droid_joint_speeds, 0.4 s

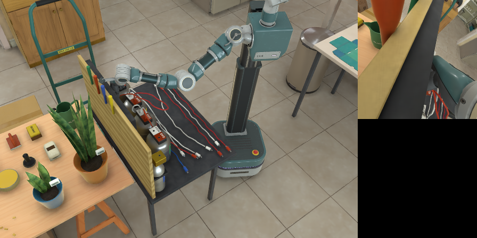R joints 47 48 65 57 -53 -99 68, 216 -792 995, 20 -2 -98, -90 -39 -17, 10, tips 14 34 125, 24 59 126, 6 59 125, -10 43 56, -22 42 51. Torso joints 735. Base. Camera 1501 -563 2334, -64 5 -77, 7 100 1

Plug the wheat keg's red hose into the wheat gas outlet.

[0.01, 0.02, -0.01, -0.05, 0.00, 0.02, 0.02, 1.00, 0.000, 0.000, 0.000, 0.000, 0.000, 0.000, 0.000, 0.000, 0.000, 0.000, 0.000, 0.000, 0.000, 0.000, 0.000, 0.000, 0.000, 0.001, -0.003]
